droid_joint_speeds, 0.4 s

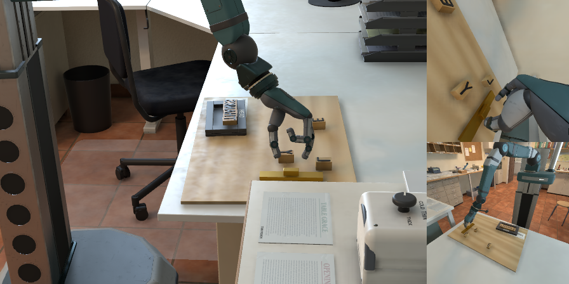R joints 34 75 83 -20 -37, 578 -364 64, -6 -40 -92, 100 -10 -3, 27, tips 15 18 125, 16 76 126, 6 44 74. Torso joints 772. Base. Camera 452 -1701 732, -2 90 -43, 100 1 -4

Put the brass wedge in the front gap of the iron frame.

[0.01, 0.04, -0.04, 0.01, -0.01, 0.72, 0.000, 0.000, 0.000, 0.000, 0.000, 0.000, 0.000, 0.000, 0.000, 0.000, 0.000, 0.000, 0.000]
